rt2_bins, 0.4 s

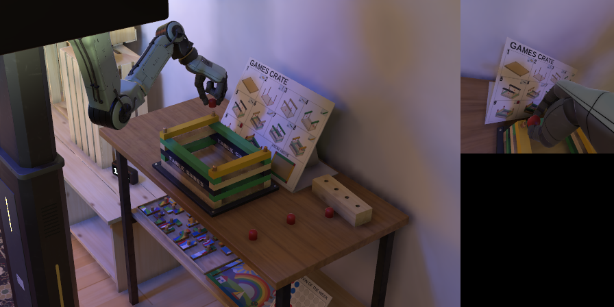R 572 111 195, 1 0 -100, 75 -66 1, 9, tips 20 36 148, 21 74 150, 8 54 76, -13 51 67. Base. Camera -665 -1613 1289, 52 68 -52, 80 -60 0

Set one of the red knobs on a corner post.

0 132 131 112 128 128 128 255 128 128 128 128 128 128 128 128 128 128 128 128 128 128 128
